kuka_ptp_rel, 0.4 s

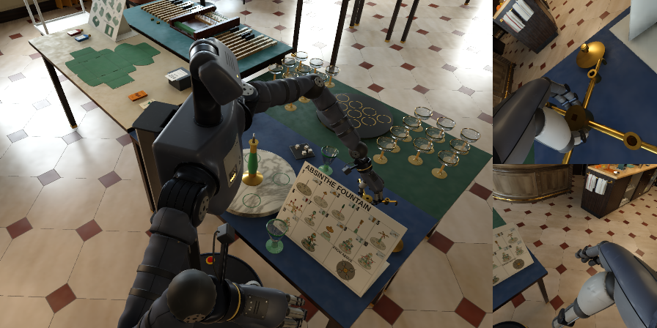R joints 1 68 58 119 107 -106 38, 330 -391 521, -1 50 -87, 100 0 -1, 96, tips 15 -12 123, 21 106 124, 4 106 125, -13 107 122, -28 104 102. L joints 78 54 -121 76 106 -13 -16, 579 354 64, 0 0 -100, -89 45 1, 34, tips 15 -23 124, 24 -72 125, 7 -72 125, -10 -41 57, -22 -40 52. Torso joints 777. Base. Camera 367 -713 1193, -20 69 -70, 96 29 2

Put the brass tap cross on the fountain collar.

R: PTP_REL {A1 0.01, A2 -0.09, A3 0.13, A4 0.01, A5 0.02, A6 -0.13, A7 -0.02}
L: PTP_REL {A1 0.46, A2 0.16, A3 -0.40, A4 0.44, A5 -0.56, A6 0.06, A7 0.71}
L: GRIP(19.9)
L: SET_ring({ring_x 0.1, ring_y -1.0, ring_z -0.6})
L: SET_little({little_x -0.5, little_y -1.3, little_z -1.2})
